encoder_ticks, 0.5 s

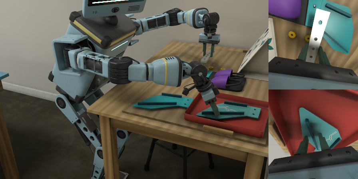R joints 124 23 -97 58 90 -61 12, 744 -168 47, 41 19 -89, -41 91 0, 34. L joints 131 54 -92 87 -84 97 124, 562 359 105, 1 -1 -100, -100 -1 -1, 32. Torso joints 358. Base. Camera 963 -1298 703, -43 79 -44, 88 47 -3
3461,2315,945,2713,3077,1356,2182,34,3543,2661,1004,3038,1094,3147,3460,32,358,0,0,2048

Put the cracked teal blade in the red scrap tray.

3476,2248,1043,2525,3201,1140,1639,34,3544,2661,1004,3038,1094,3148,3460,0,358,0,0,2048
